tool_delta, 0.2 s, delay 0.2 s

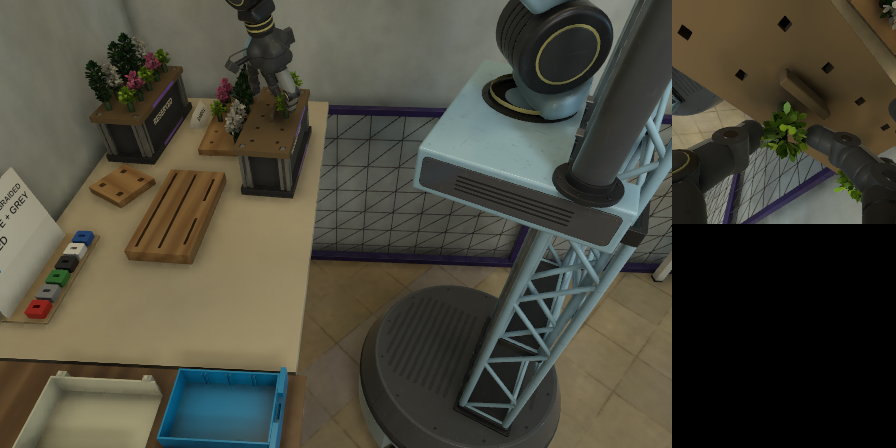R -124 531 968, 17 97 16, -55 -4 83, 34, tips 0 -29 175, 30 95 176, 0 29 178, -30 95 176. Base. Camera 1521, 0 70 71, 100 0 0

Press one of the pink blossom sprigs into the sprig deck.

R491511454500500500507t500495500i500517491m500503500r500516491 B500500500
